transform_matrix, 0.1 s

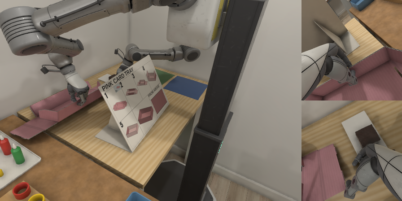R 501 -48 34, -13 75 -65, 57 -48 -67, 28, tips 15 19 122, 17 81 124, 7 47 80, -11 43 71. L 460 273 89, 11 0 -99, 99 5 11, 0, tips 19 -44 122, 19 -59 123, 7 -49 68, -11 -46 61. Base. Camera -196 785 630, 40 -74 -54, -86 -51 7
right matrix: 0.814 0.566 -0.132 0.501 0.457 -0.482 0.748 -0.048 0.359 -0.669 -0.651 0.034; gripper: 0.028; thumb: 0.015 0.019 0.122; index: 0.017 0.081 0.124; middle: 0.007 0.047 0.080; ring: -0.011 0.043 0.071
left matrix: -0.049 0.993 0.107 0.460 0.999 0.049 0.004 0.273 -0.001 0.107 -0.994 0.089; gripper: 0.000; thumb: 0.019 -0.044 0.122; index: 0.019 -0.059 0.123; middle: 0.007 -0.049 0.068; ring: -0.011 -0.046 0.061
base: 0.000 0.000 0.000

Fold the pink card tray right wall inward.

right matrix: 0.886 0.449 -0.115 0.501 0.371 -0.539 0.757 -0.051 0.278 -0.713 -0.644 0.031; gripper: 0.029; index: 0.017 0.082 0.124
left thumb: 0.020 -0.053 0.117; index: 0.021 -0.050 0.119; ring: -0.011 -0.045 0.061
